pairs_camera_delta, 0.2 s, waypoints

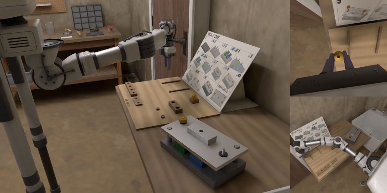R 125 -165 1331, 5 90 43, 34 39 -85, 27. Base. Camera 519, -5 -90 -43

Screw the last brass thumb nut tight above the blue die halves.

position x=-2 y=-23 z=-44 rotation rx=-0.3 ry=-5.0 rz=-2.4 grip=-27 | base forward=-1 left=+0 turn_left=+0.0
